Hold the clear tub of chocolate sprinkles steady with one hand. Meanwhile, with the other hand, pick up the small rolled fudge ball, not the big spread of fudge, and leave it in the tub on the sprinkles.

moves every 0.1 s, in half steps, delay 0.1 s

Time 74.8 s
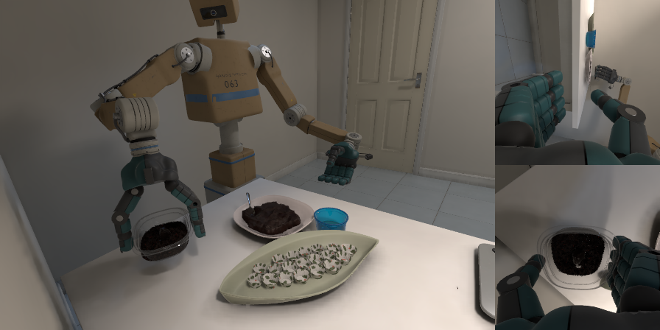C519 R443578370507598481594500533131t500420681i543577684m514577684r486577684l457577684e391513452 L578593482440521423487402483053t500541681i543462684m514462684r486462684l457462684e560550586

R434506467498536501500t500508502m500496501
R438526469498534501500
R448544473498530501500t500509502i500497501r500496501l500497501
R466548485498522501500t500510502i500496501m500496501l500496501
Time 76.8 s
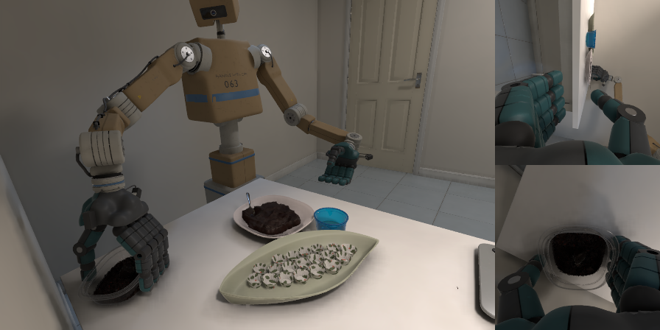C519 R424592359500598479600499495128t500422681i543576684m514576684r486576684l457576684e397516451 L578594482440521423487402484053t500541681i543462684m514462684r486462684l457462684e560550585

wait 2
Rt500506501m500498500r500497500l500498500
Rt500502500i500499500m500499500r500499500l500499500
Rt500499500i500501500m500501500r500501500l500501500
Rt500499500i500502500m500502500r500502500l500502500
Rt500499500i500502500m500502500r500502500l500502500
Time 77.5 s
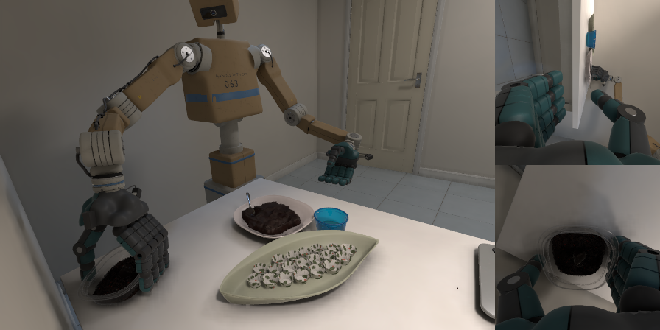C519 R424592359500598479600499495130t500421681i543576684m514576684r486576684l457576684e397516451 L578594482440521423487402483053t500541681i543462684m514462684r486462684l457462684e560550585

Rt500498500i500503500m500503500r500503500l500503500
Rt500494500i500506500m500506500r500506500l500506500
Rt500487500i500511500m500511500r500511500l500511500
Rt500485500i500515500m500515500r500512500l500512500
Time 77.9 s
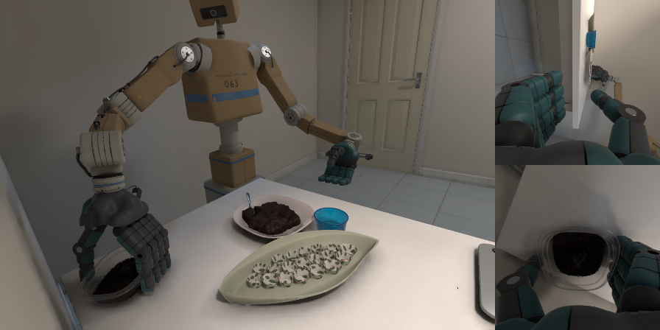C519 R424592359499598479600500495136t500418680i543579684m514579684r486579684l457579684e397516451 L578594482440521423487402483053t500541681i543462684m514462684r486462684l457462684e560550585

Rt500490500i500510500m500511500r500509500l500509500
Ri500506500m500505500
Rm500501500
Ri500500499
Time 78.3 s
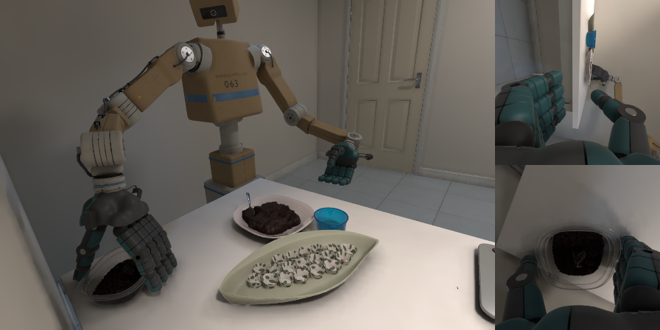C519 R424592359499598479600500495156t500404680i543594684m514594684r486594684l457594684e397516451 L578594482440521423487402483053t500541681i543462684m514462684r486462684l457462684e560550585

hold
R498494504
R498480504
R499462503
R501446504
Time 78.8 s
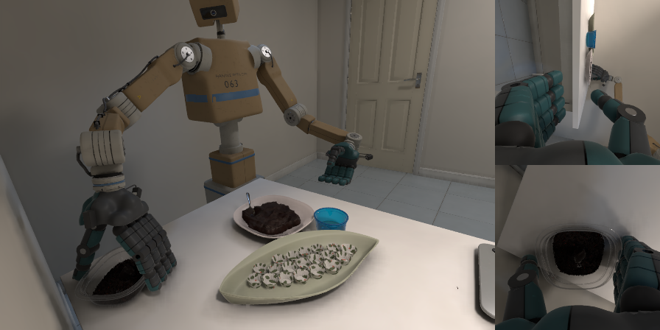C519 R423591359499598479600500495156t500404680i543593684m514593684r486593684l457593684e396515451 L578594482440521423487402483053t500541681i543462684m514462684r486462684l457462684e560550585

R503436508
R504428517
R508426530
R514426546
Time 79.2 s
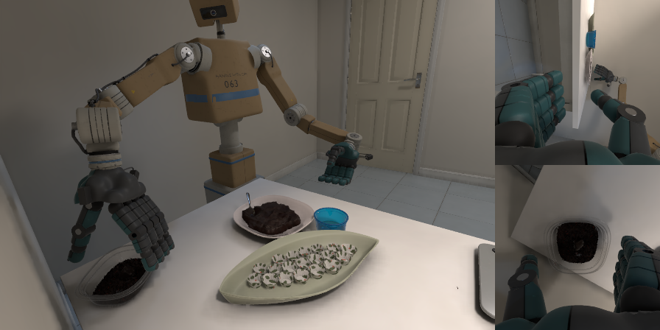C519 R424578360499598478600500495156t500404680i543593684m514593684r486593684l457593684e390509450 L578594482440521423488402484053t500541681i543462684m514462684r486462684l457462684e560550585

R519428557
R520434559502502499500
R519440553
R515454540
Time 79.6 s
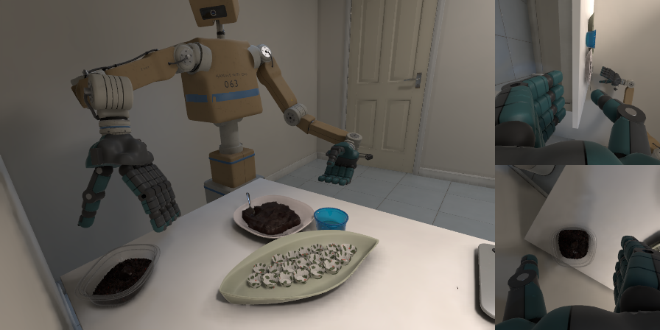C519 R428564371499598478600500495156t500404680i543593684m514593684r486593684l457593684e380495453 L578594482440521423488402484053t500541681i543462684m514462684r486462684l457462684e560550585

R510468529
R504482517
hold
hold
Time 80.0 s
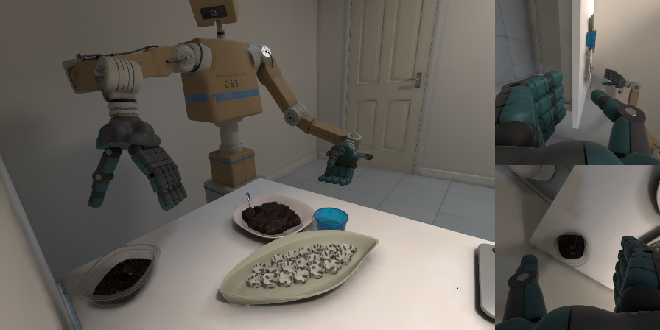C519 R431557377499598479600500494156t500404680i543593684m514593684r486593684l457593684e376486453 L578594482440521423487402484053t500541681i543462684m514462684r486462684l457462684e560550585

hold
hold
R499492506
hold
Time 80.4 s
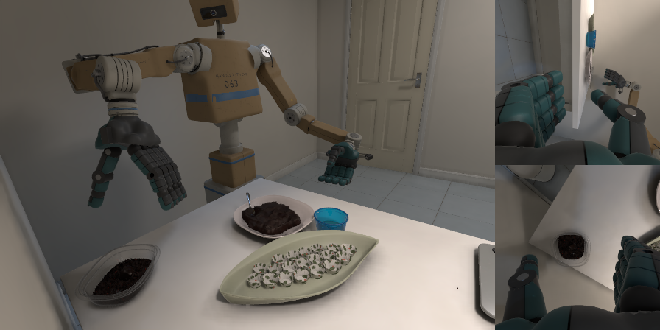C519 R431557377499598479600500494156t500404680i543593684m514593684r486593684l457593684e376486453 L578594482440521423487402483053t500541681i543462684m514462684r486462684l457462684e560550585

hold
R498494504
hold
hold
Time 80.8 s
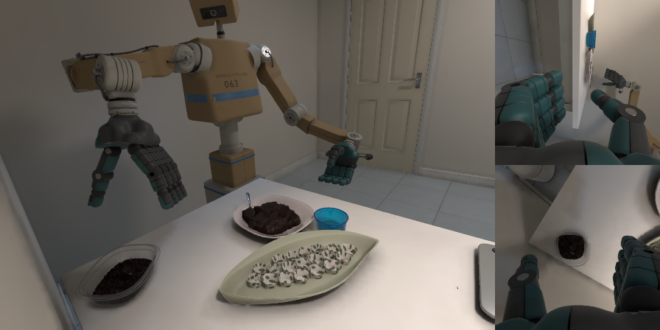C519 R431557378499598479600500494156t500404680i543593684m514593684r486593684l457593684e376485453 L578594482440521423487402483053t500541681i543462684m514462684r486462684l457462684e560550585

hold
hold
hold
hold
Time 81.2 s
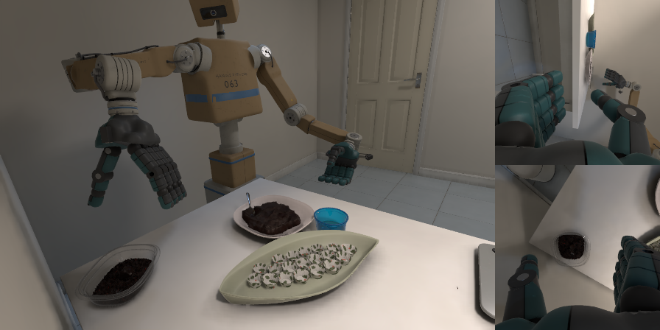C519 R431557378499598479600500494156t500404680i543593684m514593684r486593684l457593684e376485453 L578594482440521423487402483053t500541681i543462684m514462684r486462684l457462684e560550585

done
